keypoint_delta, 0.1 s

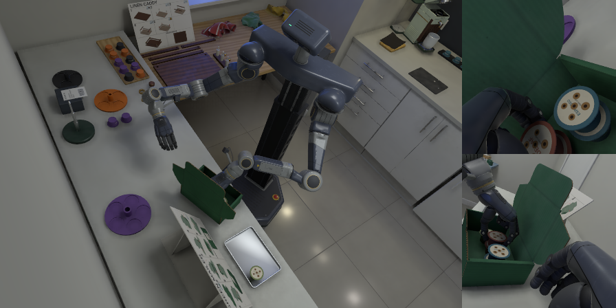R -73 1180 920, 34 91 -24, 27 -34 -90, 24, tips 15 27 124, 21 67 125, 5 66 125, -13 67 122, -28 69 109. L 116 1276 740, -12 99 -7, 84 14 53, 41, tips 14 -17 125, 24 -73 126, 6 -72 125, -10 -43 55, -22 -42 51. Base. Camera 1334, 13 79 60, 99 -16 0

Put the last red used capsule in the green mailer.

R500500500502498496499501504t500500500i500499500l500500500 L500500500504500503496499498t500502500i500497500m500497500r500500500l500500500 B500500500
